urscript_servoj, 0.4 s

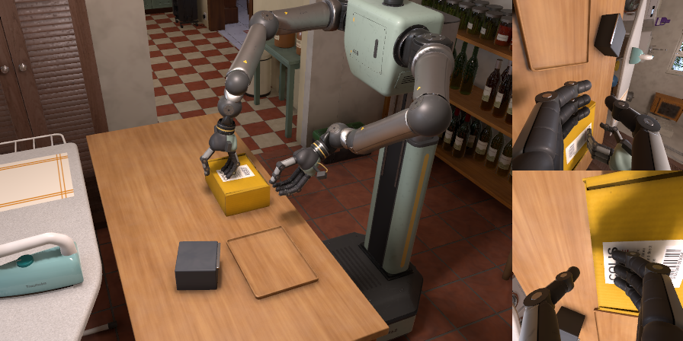R joints 93 -2 -120 59 -59 7 -25, 665 8 109, 21 1 -98, -98 0 -21, 50, tips 0 -36 145, 23 29 146, 0 32 146, -23 32 146. L joints 89 55 -140 131 32 -68 -93, 544 226 166, 85 1 -53, 53 1 85, 21, tips 0 20 145, 23 -18 147, 0 -18 146, -23 -18 147. Torso joints 814. Base. Camera 1057 1325 998, -31 -78 -54, -93 37 0
servoj([1.6287, -0.0371, -2.0872, 1.0308, -1.0355, 0.1164, -0.4323]) # right
rq_move(154) # right
set_thumb([0.000, -0.036, 0.145]) # right
set_index([0.023, 0.029, 0.146]) # right
set_middle([0.000, 0.032, 0.146]) # right
set_ring([-0.023, 0.032, 0.146]) # right
servoj([1.5530, 0.9664, -2.4350, 2.2780, 0.5512, -1.1847, -1.6211]) # left
rq_move(213) # left
set_thumb([0.000, 0.020, 0.145]) # left
set_index([0.023, -0.018, 0.147]) # left
set_middle([0.000, -0.018, 0.146]) # left
set_ring([-0.023, -0.018, 0.147]) # left
set_torso([0.814])
set_base([0.000, 0.000, 0.0000])

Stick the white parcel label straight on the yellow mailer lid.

servoj([1.6456, 0.0746, -2.0337, 1.3584, -1.0586, -0.0485, -0.2720]) # right
rq_move(143) # right
set_index([0.023, 0.032, 0.148]) # right
set_middle([0.000, 0.037, 0.147]) # right
set_ring([-0.023, 0.037, 0.147]) # right
servoj([1.5551, 0.9680, -2.4371, 2.2797, 0.5539, -1.1842, -1.6235]) # left
set_thumb([0.000, 0.020, 0.144]) # left
set_middle([0.000, -0.019, 0.146]) # left
set_base([0.000, 0.000, -0.0002])
